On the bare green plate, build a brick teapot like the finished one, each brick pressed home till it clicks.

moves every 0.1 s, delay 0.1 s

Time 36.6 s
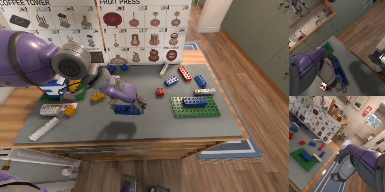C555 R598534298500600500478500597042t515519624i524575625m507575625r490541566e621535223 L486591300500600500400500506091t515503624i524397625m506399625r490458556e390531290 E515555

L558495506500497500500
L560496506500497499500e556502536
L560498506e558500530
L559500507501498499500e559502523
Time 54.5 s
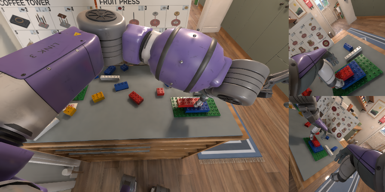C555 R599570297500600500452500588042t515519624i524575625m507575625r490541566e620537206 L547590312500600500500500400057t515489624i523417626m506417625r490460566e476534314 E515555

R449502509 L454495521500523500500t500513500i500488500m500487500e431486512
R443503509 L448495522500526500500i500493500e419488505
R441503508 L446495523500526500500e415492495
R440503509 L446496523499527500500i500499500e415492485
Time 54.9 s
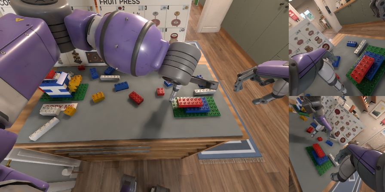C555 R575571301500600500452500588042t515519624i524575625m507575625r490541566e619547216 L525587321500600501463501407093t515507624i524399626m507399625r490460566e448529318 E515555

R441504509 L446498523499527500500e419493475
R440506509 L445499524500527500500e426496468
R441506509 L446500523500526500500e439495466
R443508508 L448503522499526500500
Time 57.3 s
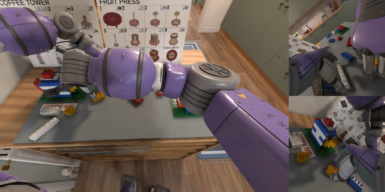C555 R445595321501600500451500587042t515519624i524575625m507575625r490541566e532549289 L455595352500600500400500502094t515507624i524399626m507399625r490460566e394532294 E515555

hold
hold
R500500500
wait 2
R500507500
R500514500t500503500i500498500m500498500
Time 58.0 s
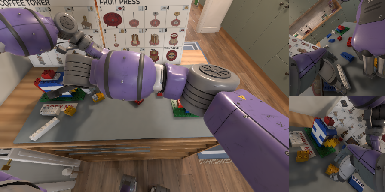C555 R445596321500600500451500587042t515519624i524575625m507575625r490541566e532549289 L455595352500600500400500502094t515507624i524399626m507399625r490460566e394532294 E515555

R501515500t500505500i500496500m500496500
R501512501i500496500m500496500
R500508500t500504500i500496500m500496500
Rt500503500i500496500m500496500
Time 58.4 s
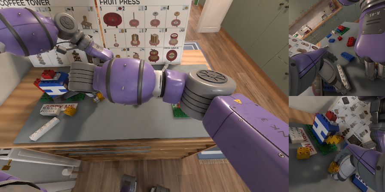C555 R445602322500600500451500587034t515523624i524572625m506572625r490541566e532553288 L455595352500600500400500502094t515507624i524399626m507399625r490460566e394532294 E515555

Rt500503500i500496500m500496500
Rt499500500i500495500m500496500
Rt500503500i500499500m500499500
Rt501511498i499497499m500497499r500500498
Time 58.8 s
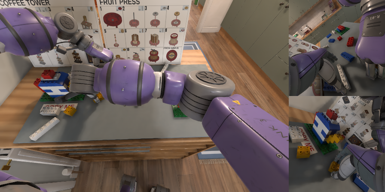C555 R445603321500600500451500587029t515524624i524568625m507568625r490541566e532553287 L455595352500600500400500502094t515507624i524399626m507399625r490460566e394532294 E515555

Rt502518495i499494498m499494497r500500497
Rt502518495i499492498m499492497
R500498500t501518495i499490498m499490497r500500497
R500492500r500500497
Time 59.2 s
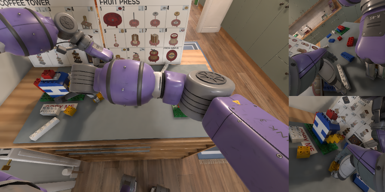C555 R445603321500600500451500587027t516527624i523568625m506568625r490541564e532553287 L455595352500600500400500502094t515507624i524399626m507399625r490460566e394532294 E515555

R502486500
R511485499500501501500i499490497m500491497r500500497
R524488498499503501500e523494505
R540490497499505500500
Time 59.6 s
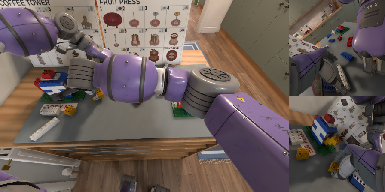C555 R447598321500600500452500588026t515526624i523568626m506568625r490541560e535551288 L455595352500600500400500502094t515507624i524399626m507399625r490460566e394532294 E515555

R553489496500507500500r500501497
R560489495500507500500
R561489495500507499500e554494493
R563489495499508499500r500501499e556492489
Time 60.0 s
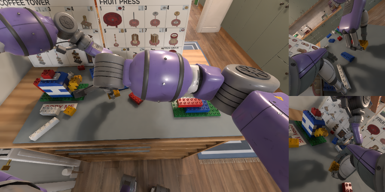C555 R468593319499600500460499592026t515526624i523568625m506568625r490542557e554550288 L455595352500600500400500502094t515507624i524399626m507399625r490460566e394532294 E515555

R563489495499508500500e555493484
R564491495499507500500e555494479
R563492495500507499500e552493474
R562493495500508499500e550493469
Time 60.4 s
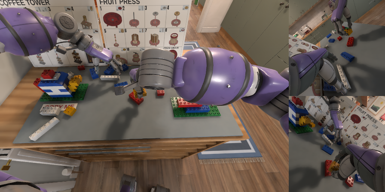C555 R496588317499600500471499596026t515526624i523568625m506568625r490543556e579547281 L455595352500600500400500502094t515507624i524399626m507399625r490460566e394532294 E515555

R563494494499508500500e549492464
R564496494499507500500e547492459
R563497495499507499500e542492456
R563498495500508499500e538491452
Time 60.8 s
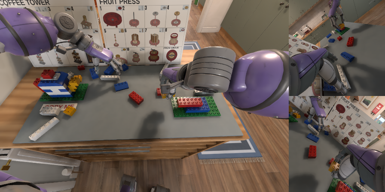C555 R523585314499600500482500598026t515526624i523568625m506568625r490543556e600544265 L455595352500600500400500502094t515507624i524399626m507399625r490460566e394532294 E515555

R562500495500508500500e533490449
R558501495500507500500
R553502496499506500500
R537502497499504499500
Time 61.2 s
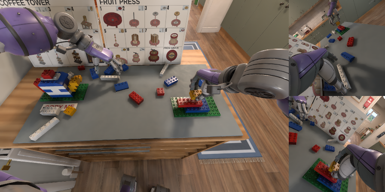C555 R550585312499600501493499600026t515526624i523568625m506568625r490543556e615540243 L455595352501600500400500502094t515507624i524399626m507399625r490460566e394532294 E515555

R521502499500503499500
R509506499
R502509500
R500506500
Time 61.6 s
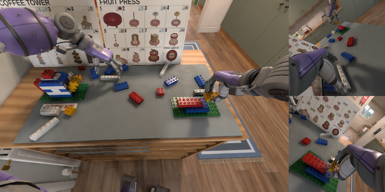C555 R561587311499600500498500600026t515526624i523568625m506568625r490543556e618539234 L455595352500600500400500502094t515507624i524399626m507399625r490460566e394532294 E515555

R500502500
hold
hold
hold
R499504500501499500500
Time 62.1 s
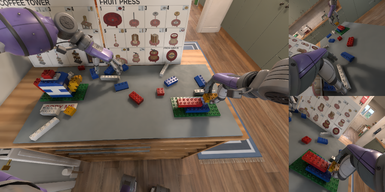C555 R562588311500600500498500600026t515526624i523568625m506568625r490543556e618540234 L455595352500600500400500502094t515507624i524399626m507399625r490460566e394532294 E515555

R499508500501498499500
R500512500
R500514500
R499511500
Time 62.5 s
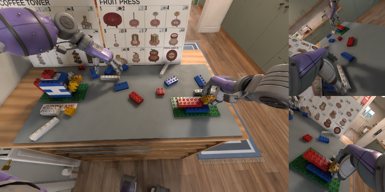C555 R561592311501600501496499600026t515526624i523568625m506568625r490543556e618541234 L455595352500600500400500502094t515507624i524399626m507399625r490460566e394532294 E515555

R499507500
R499505500
R499505500
R500503500
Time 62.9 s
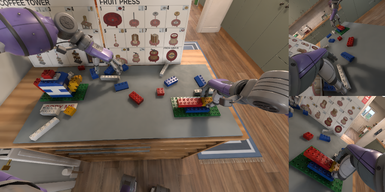C555 R561596311501600501496499600026t515526624i523568625m506568625r490543556e617543234 L455595352500600500400500502094t515507624i524399626m507399625r490460566e394532294 E515555

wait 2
R500504500t502526491i499487496m500487495
R500505500t502529490i498485496m500485494
R500507500t502530489r500501500
R500510500
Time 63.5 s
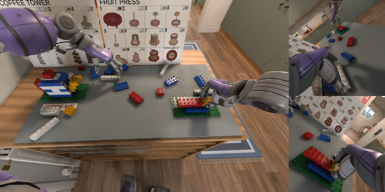C555 R561596311501600501496499600026t515526624i524567625m507567625r490543556e617543234 L455595352500600500400500502094t515507624i524399626m507399625r490460566e394532295 E515555

R500510500
R500510499
hold
hold
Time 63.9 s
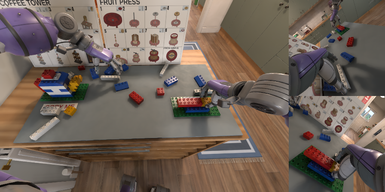C555 R561597311501600502496498600026t515526624i523567625m507567625r490543556e617544234 L455595352500600500400500502094t515507624i524399626m507399625r490460566e394532295 E515555

Lm500501500
Lt501501500i498499500m499515499
Lt501503499i495497499m498542484
Lt500504499i493496499m499553461
Lt500504499i494497499m501538454
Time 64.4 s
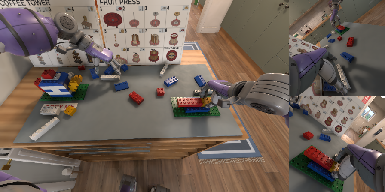C555 R561597311501600502496498600026t515526624i523567625m507567624r490543556e617544234 L455595352500600500400500502081t515509624i520396625m505430617r490460566e394532295 E515555

Lm501515466
hold
hold
hold
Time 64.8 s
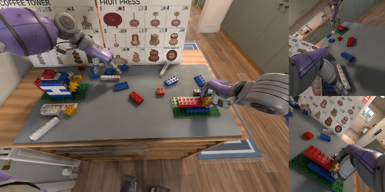C555 R561597311501600502496498600026t515526624i523567625m507567624r490543556e617544234 L455595352500600500400500502071t515512623i516396624m506456575r490460566e394532295 E515555

R500505499t502516496i500492498m499493498 L500509501
R500501499t500501500i500499500m500499500e501495501 L500518501499501501500
R500500500t500499500i500501500m500501500e502495500 L500520501
Rt500499500i499501500m500501500 L500515500500500500500
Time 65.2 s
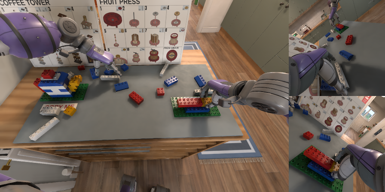C555 R561596311501600501496499600028t515525624i523568625m507568625r490543556e617543234 L455599352500600499400500503071t515512623i516396624m506456574r490460566e395533295 E515555

Rt500499500i500502500m500502500 L500508500
Rt500498500i500503500m500502500 Lt500498501i500503501
Rt500494500i500506500m500506500r500498504 L500501500t500495501i500505501
R500500500t500495500i500505500m500505500r500497506 Lt500496501
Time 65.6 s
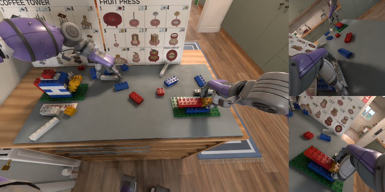C555 R561596311501600501496499600033t515523624i523571625m507570625r490543556e617542234 L455602352500600499400500503070t515511623i516398625m506456574r490460566e396535296 E515555

Rt500497500r500497507 Lt500496501i499500500
Ri501501500r500499505 Lt500487503i500509502m500500499r500500499
Rr500500504 Lt500475504i500521503m501500497r500500497
L500501500t501467504i501531503
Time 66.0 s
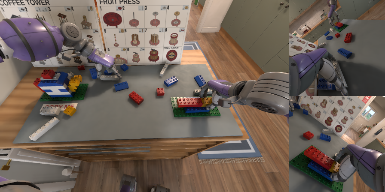C555 R561596311501600501496499600041t515519624i523575625m507575625r490540564e617542234 L455602352500600499400500503066t515509623i515400626m506456574r490460565e396535296 E515555

Lm500500497r500500497
Rr500500501 Lt501469503i502531502m500500497r500500497
R500498500t500497500i500503500m500503500 L500500500m500500497
R500488500 L500491500i501531502m500500497r500500497e499493500
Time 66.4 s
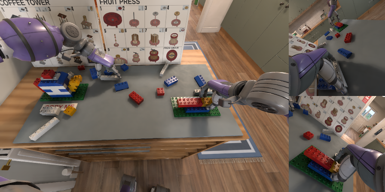C555 R561596311501600501496499600041t515519624i524575625m507575625r490540566e617542234 L455602352500600500400500503064t515507625i515401626m506456570r490459561e395535296 E515555

R501477500 L501481499
R505472498500502500500t500493500i500506500m500507500 L505481498m500500497r500499497
R512472495500505500500t500488500i500511500m500512500 L511487495
R528472491500512500500t501488500i500512500m500512500 L525490488m500500497r500499498
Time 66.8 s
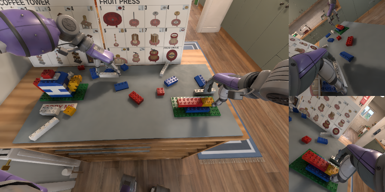C555 R563586310501600501498499600053t514513624i524581626m507581625r490540566e618539234 L456596351500600499400500503064t515507624i515401626m506456566r490459558e395532295 E515555

R543472486499518501500 L539492481500499500500
R552472483499523501500 L549492476m500499498r500499499e508494508
R555473481500525500500t500499500 L554491474e514492513
R554477482500524500500 L556491474500499499500e517492515
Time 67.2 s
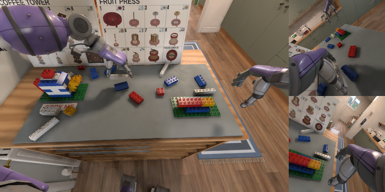C555 R582574304500600500527500596073t515503624i524591626m507591625r490540566e621533222 L474592343499600500400499502064t515507624i515401626m506455564r490458556e396530297 E515555

R549482484500521500500 L555492474e521493517
R535489489499515500500 L555492473500499500500e525492519
R519495494499508499500 L555492473500499500500e531490521
R508503498500504499500 L556493473e535490521
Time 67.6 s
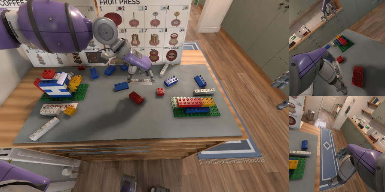C555 R600567298499600500552500585073t515503624i524591626m507591625r490540566e621528209 L498589331499600500400499501064t515507624i515401626m506455563r490457556e406526305 E515555

R503508499 L556493473500499499500e540489520
R500507499 L556495473500498499500e546491519
R500503500 L556497473e551493517
L554498474e551494513
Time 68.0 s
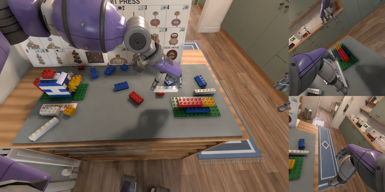C555 R601569297500600500554500584073t515503624i524591626m507591625r490540566e621528208 L523586319500600500400500499064t515507624i515401626m506455563r490457556e424521313 E515555

L555498474500499499500e555494509
L551501475
L546502478500499499500
L531503485
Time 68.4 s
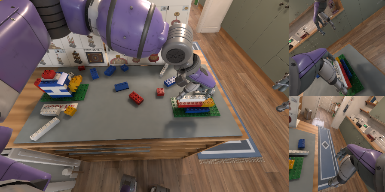C555 R601570297500600500554499584073t515503624i524591626m507591625r490540566e621529208 L546586307500600500400500498064t515507624i515401626m506455563r490457556e448520318 E515555

L517502492
L507506497
L502509500t500469503m500500499r500499500
L499506500
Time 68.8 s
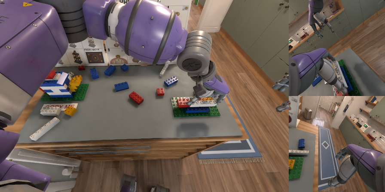C555 R601570297500600500554500584073t515503624i524591626m507591625r490540566e621529208 L553588304500600500400500498064t515507624i515401626m506455563r490457556e457522318 E515555

L499502500
hold
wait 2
L500502501500499501500
L501506501
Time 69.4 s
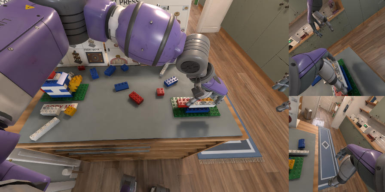C555 R601570297500600500554500584073t515503624i524591626m507591625r490540566e621529208 L553589304501600500400501498064t515508624i515401626m506455562r490457556e457523318 E515555

L501510501e504502500
L500513501
L500511501
L500507501501500500500
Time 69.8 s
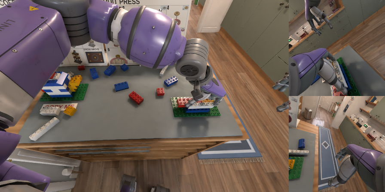C555 R601570297500600500554500584073t515503624i524591626m507591625r490540566e621529208 L553593305500600500400500497064t515508624i515401626m506455562r490457556e458524318 E515555

L500506501
L500505500
hold
hold
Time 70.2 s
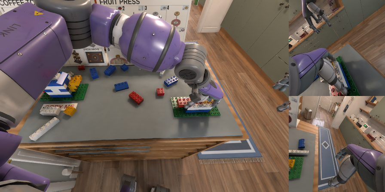C555 R601569297500600501554499584073t515503624i524591626m507591625r490540566e621529208 L553595305500600501400500497065t515508624i515402626m506455562r490457556e459525318 E515555

hold
L500505501t500458501i502541500
L500507501t501455501i503544499
L499510500t501454501i503544499
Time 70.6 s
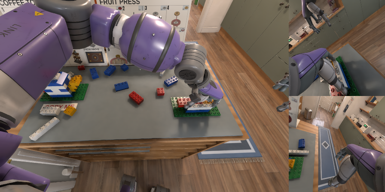C555 R601569297500600500554499584073t515503624i524591626m507591625r490540566e621529208 L553596305500600501400500497065t515508624i515402626m506455562r490457556e459526318 E515555

L499514500
L499515500
L499515500t502453501
L499516501
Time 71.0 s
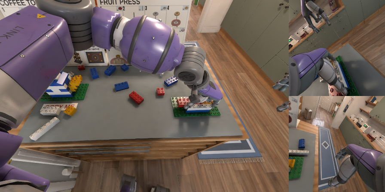C555 R601569297500600501554499584073t515503624i524591626m507591625r490540566e621529208 L554597305500600501400500496065t514508624i516402626m506455562r490457556e459527318 E515555

hold
hold
L499508500t500476503i500522502
L499501500t500499500i500500501
L499500501t500501500i500499500
